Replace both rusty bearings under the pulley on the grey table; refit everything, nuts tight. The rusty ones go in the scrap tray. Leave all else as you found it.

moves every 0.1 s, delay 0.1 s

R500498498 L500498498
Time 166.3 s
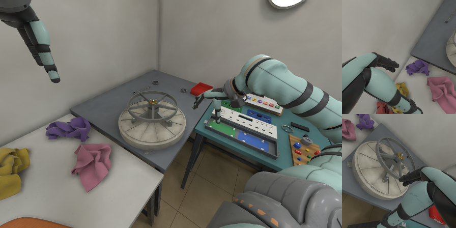C539 R538571341500600500433500574081t513490603i518589604m503590605e617552295 L444528314500600500567500426081t513510603i518411604m503410605e417501236 E458534

hold
R500497498e499503501 L500497498e502503501
Re498507502 Le502506502
Re497510503 L500498498e502508502
Re496511504 Le504509502
Re495513504 Le504511502
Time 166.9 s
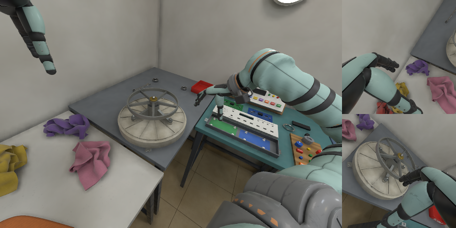C540 R539567340500600500433500574081t513490603i518589604m503590605e617551294 L446524312500600500567500426081t513510603i518411604m503410605e419499236 E458534

Re495514505 Le504512503
Re495513505 Le505512503
Re495512505 L500498498e505511503
R500499499e495511505 L500499498e504510503
R500499499e496508504 Le503508503
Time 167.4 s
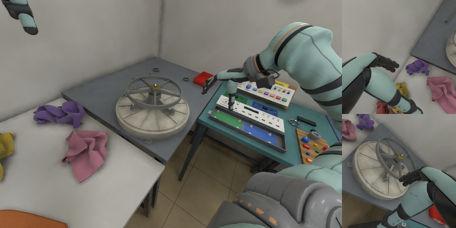C542 R544554334500600500434500575081t513490603i518589604m503590605e620545291 L451512307500600500566500425081t513510603i518411604m503410605e426493232 E458534

Re497505503 L500500498
L500499498
hold
hold
hold
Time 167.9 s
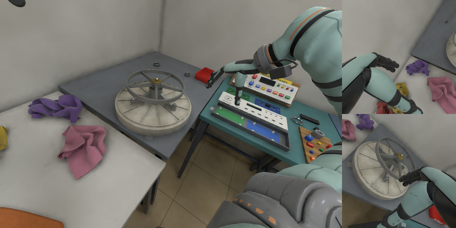C543 R546550332500600500434500575081t513490603i518589604m503590605e620543290 L453507305500600500566500425081t513510603i518411604m503410605e429491230 E458534

hold
hold
B501495502
B502487505
B504478509
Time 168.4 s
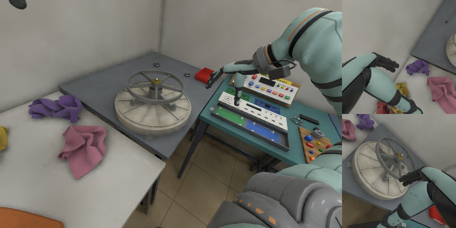C543 R546550332500600500434500575081t513490603i518589604m503590605e621544291 L453507306500600500566500425081t513510603i518411604m503410605e429491231 E458534

B505470512
B507461515
B509454517
B510448520
B510444522
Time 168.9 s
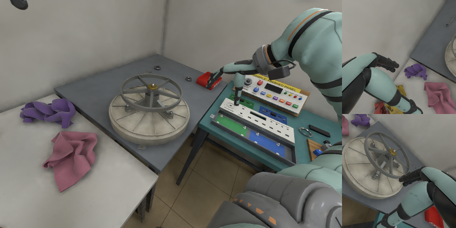C543 R546550333500600500434500575081t513490603i518589604m503590605e621544291 L453507306500600500566500425081t513510603i518411604m503410605e429492232 E458534

B511439524
B512436525
B513434526
B513434526
B512434526
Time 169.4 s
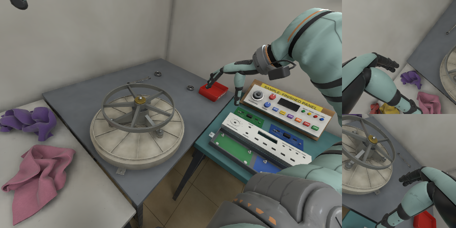C543 R546550333500600500434500575081t513490603i518589604m503590605e620544290 L453507306500600500566500425081t513510603i518411604m503410605e428492231 E458534

B512436525
B512440524
B511445522
B509450519
B508457517
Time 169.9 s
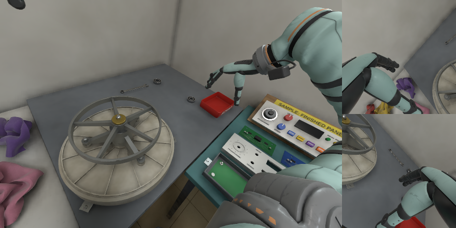C543 R546550332500600500434500575081t513490603i518589604m503590605e620543289 L452507306500600500566500425081t513510603i518411604m503410605e427491230 E458534

B506464515
B505472511
B504480507
B502489504
hold
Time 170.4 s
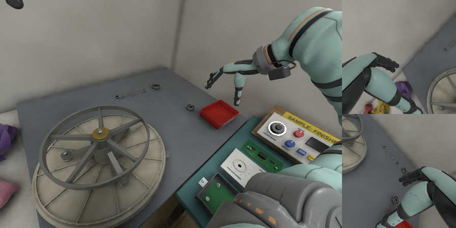C543 R546550332499600500434500575081t513490603i518589604m503590605e619543289 L452507305500600500566500425081t513510603i518411604m503410605e427491229 E458534

hold
hold
hold
hold
hold
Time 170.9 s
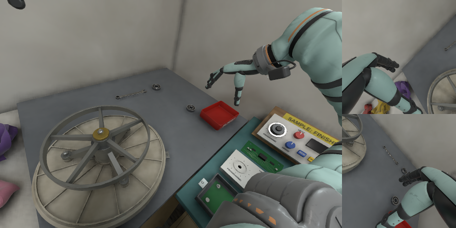C543 R546550332500600500434500575081t513490603i518589604m503590605e621544290 L452507306500600500566500425081t513510603i518411604m503410605e429491231 E458534

hold
hold
E501500
E514505
E535512
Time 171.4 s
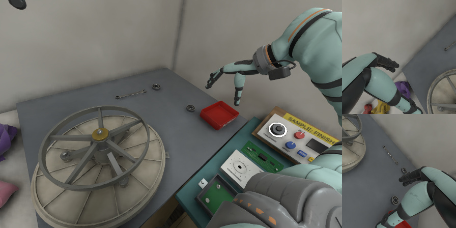C543 R546550332500600500434500575081t513490603i518589604m503590605e620543290 L453507306500600500566500425081t513510603i518411604m503410605e428491231 E458534

E551517
E548516
hold
hold
hold
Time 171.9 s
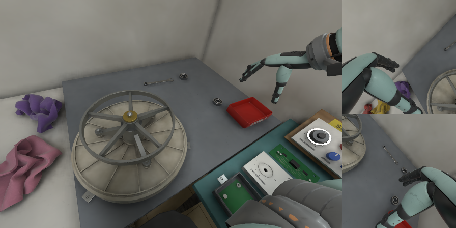C548 R566548322500600500450500587081t513490603i518589604m503590605e630542265 L469506315500600500550500413081t513510603i518411604m503410605e430490246 E469538

hold
hold
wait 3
Li499500500m500510501
Li497500500m500537490
Li496500500m501549469
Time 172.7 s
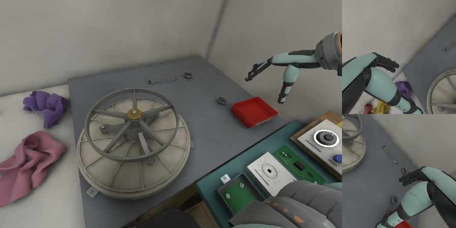C549 R568548321500600500452500588081t513490603i518589604m503590605e631541263 L470505315500600500548500412081t513510603i518411604m503413606e430489247 E470538

Li496500500m502536462
Lm501516471
hold
Lm500502494
Lm500501496
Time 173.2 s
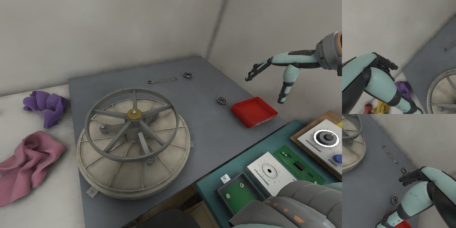C549 R568548321500600500452500588081t513490603i518589604m503590605e631541263 L470505315500600500548500412060t513511603i513412604m505463566e430489247 E470538

hold
hold
Ri501500500m501500500
Ri502500500m502500500
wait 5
R490501503500496500500 L502507498500508500500t500495501i500505501
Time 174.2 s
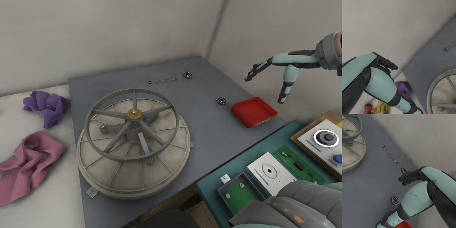C549 R568548321500600500452500588081t513490603i520589604m505590605e631541263 L470505315500600500548500412060t513511603i513412604m505464562e430489247 E470538

R480505508500491500500 L504517497500516500500t500491500i500510496
R470508514500486500500 L504524496500523500500t500489496i500512491
R462510518501482500500 L505529496500528499500t500487489i500509488
R456512520501480500500 L507532496500530499500t500488487i500509489
R454513521500478500500 L508533495500532500500t500489490i500510494
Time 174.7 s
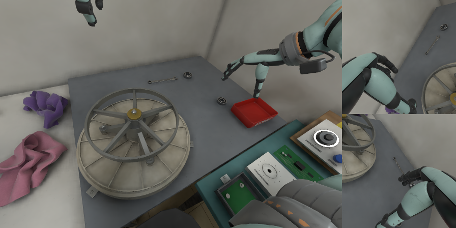C549 R553553328500600500432500573081t513490603i520589604m505590605e627538274 L473518314500600500511500401036t513495597i513428596m505464562e419499251 E470538

R457512519500479501500 L508532495500532500500t501490495i501510497e479549517
R462510517501482501500 L508532495500531499500t501490499i501510500
R471508513502486501500 L508533495499531499500t501490500i501505500
R479505509501490501500 L508533495499532500500i501505500
R489501504 L509533495500532500500t500500499i501504498m500500499
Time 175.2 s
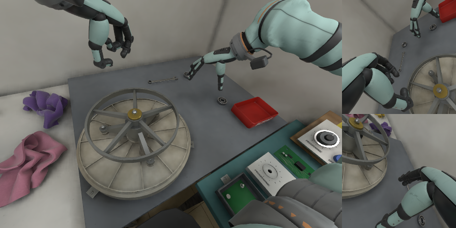C549 R533559338500600500411500547081t513490603i520589604m505590605e617528290 L478537312500600500452500412014t514479591i514442592m505464562e410524259 E470538

R497499500501499500500 L508533495500531499500t499505500i500502500m500499500
L507532495500529499500t500501500e506545508
L506532496500527500500t500499500i500502500
L505529497500520500500t501489496i502511495m500500498
L503525497500512500500t500498500i500501500m501500500
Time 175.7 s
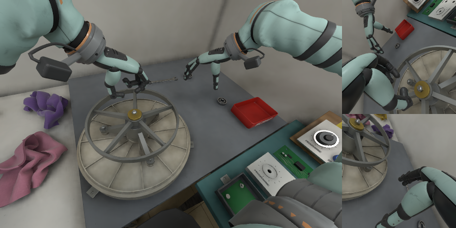C549 R531560339500600501410500544081t513490603i520589604m505590605e614526292 L482556311501600500413501451012t514479590i515445591m505463562e411549264 E470538

L501522497500506500500t500500501i499497502m500500501
L500519498500503500500i499494502
L500510499
Li500499500
hold
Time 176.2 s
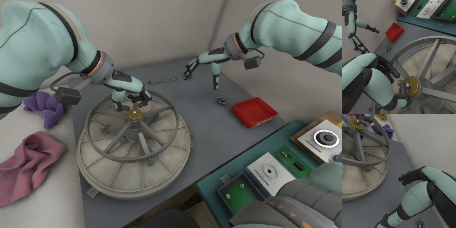C549 R531560339500600501410500544081t513490603i520589604m505590605e614526292 L483566310501600500409501459011t514477591i515444591m505463563e411558263 E470538

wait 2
L499498498
R499497497 L499497497
L499497497
R500497497
hold
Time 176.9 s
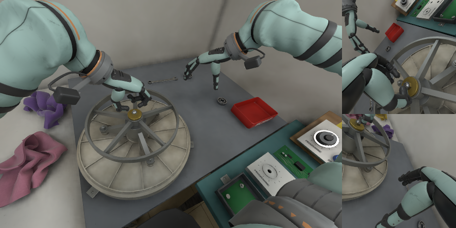C549 R531560339500600501410500544081t513490603i520589604m505590605e614526292 L483566310501600500409501459011t514477591i515444592m505463563e411558263 E470538

hold
L499503499500498500500
L500508500500495500500
L500510500500495500500
L500509499500495500500t500497500i500503500
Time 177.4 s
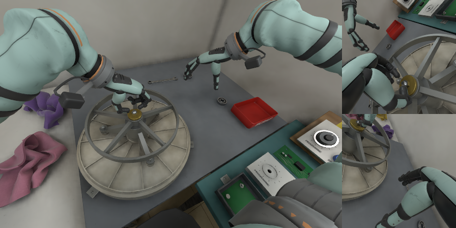C549 R531560339500600500410500544081t513490603i520589604m505590605e614526292 L483568310501600500411500455011t514477591i515444592m505463563e411559263 E470538

L500505499t500495500i500505500
Lt501495500
Li501505500
Lt500502500i500505500
Lt500504499i501505500
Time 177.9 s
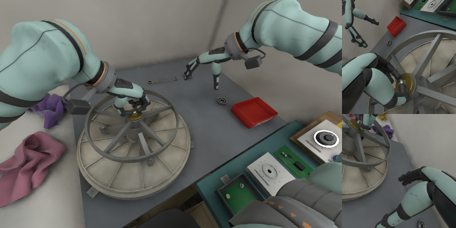C549 R531560339500600501410500544081t513490603i520589604m505590605e614526292 L483571311501600500413500452004t515473591i515450592m505463563e410561262 E470538

Lt500499498i500503498
Lt501489495i502510494m500500498
Lt502482491i503516489m500500497
Lt502481489i504518487
Lt503480489i505519486m500500497
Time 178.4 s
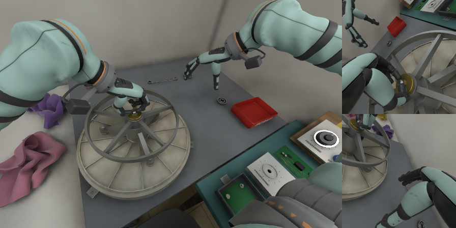C549 R531560339500600500410500544081t513490603i520589604m505590605e614526292 L483571311501600500413500452003t515473590i516451592m505463560e410561262 E470538

Li504520485
L499499498500499500500t503480488m500500497
L499499498500492500500e499502500
L499499498501485500500
L499499498501479500500m500500498
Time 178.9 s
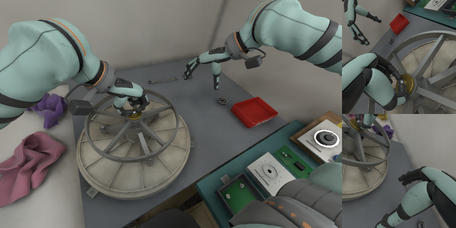C549 R531560339500600500410500544081t513490603i520589604m505590605e614526292 L483570310501600500417500444003t514472590i516451592m505463557e410561262 E470538

L498499498500475500500
L499499498500473500500
L499499498500470500500m500500498e499484501
L499500498500468500500
L499500497500467500500
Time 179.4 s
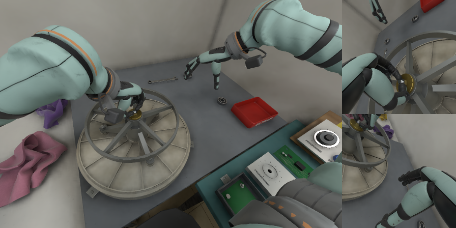C549 R531560339500600501410500544081t513490603i520589604m505590605e614527292 L483570311501600500455500411003t515472590i516451592m505463554e408554262 E470538

L499500497500466500500
L499500497500464500500e515465507
L499500497500463500500
L499500497500462501500
L500500497500460501500
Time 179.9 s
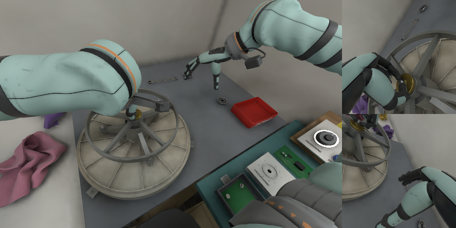C549 R531560339500600500410500544081t513490603i520589604m505590605e614526292 L482570310501600500521500402003t515472590i516451592m505463553e414534265 E470538

L500500497500462500500t501485491i503516489m500499499
L499500498500477500500t500495498i501506497m500499500e521479501
L499500498500492500500t500501500i500499500m500501500
Lt500501500m500501501
Lt500502500i500497500
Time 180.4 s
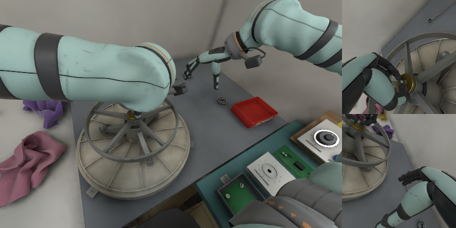C549 R531560339500600500410500544081t513490603i520589604m505590605e614526292 L482570310500600500561500421003t515473590i516451592m505463553e426517265 E470538

Lt500503500i500497500
Lt499506501i499493500m500500501
Li499495500m500500505
Lt499501500
L500498499500505500500m500500505
